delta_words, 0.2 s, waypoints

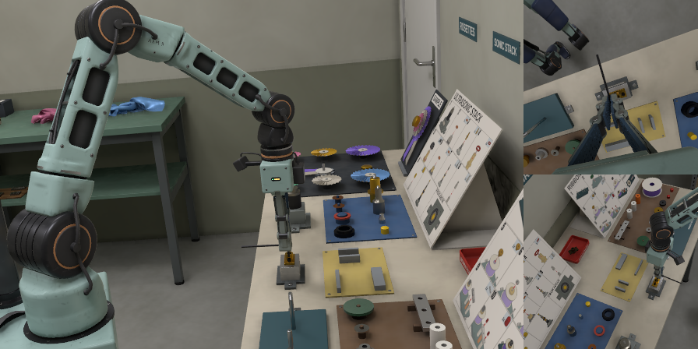R -7 562 1252, 0 100 0, 13 0 99, 3. Base. Camera 646, -3 31 95, 100 10 0

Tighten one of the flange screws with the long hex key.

R right 1 near 2 ccw 29 close 3
